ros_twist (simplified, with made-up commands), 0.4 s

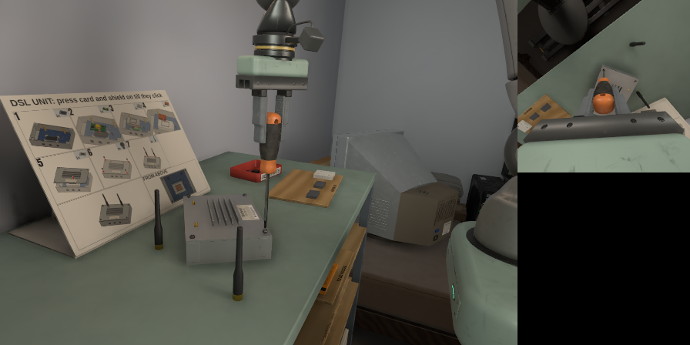R 448 124 225, 0 0 -100, 47 88 0, 31. Base. Camera 228 651 322, 39 -88 -28, -91 -42 4

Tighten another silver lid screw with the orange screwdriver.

twist: {linear: {x: 0.000, y: 0.001, z: -0.022}, angular: {x: 0.00, y: 0.00, z: 0.00}}
gripper: {position: 0.022}
cmd_vel: {linear: {x: 0.000, y: 0.000}, angular: {z: 0.000}}
